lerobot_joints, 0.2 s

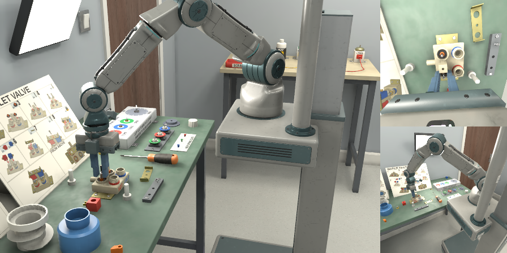R joints -58 51 -18 88 20 44 119, 457 419 57, -1 0 -100, -100 -5 1, 18. Torso joints 547. Base. Camera -77 1350 603, 26 -90 -36, -96 -28 0
{"j1.pos": -58.2, "j2.pos": 51.1, "j3.pos": -17.7, "j4.pos": 88.1, "j5.pos": 20.3, "j6.pos": 44.2, "j7.pos": 118.9, "grip.pos": 17, "t1.pos": 546.6, "forward.pos": 0.0, "left.pos": 0.0, "turn_left.pos": 0.0}

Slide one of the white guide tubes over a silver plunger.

{"j1.pos": -58.4, "j2.pos": 49.5, "j3.pos": -18.2, "j4.pos": 88.4, "j5.pos": 19.8, "j6.pos": 45.4, "j7.pos": 119.0, "grip.pos": 17, "t1.pos": 546.6, "forward.pos": 0.0, "left.pos": 0.0, "turn_left.pos": 0.0}
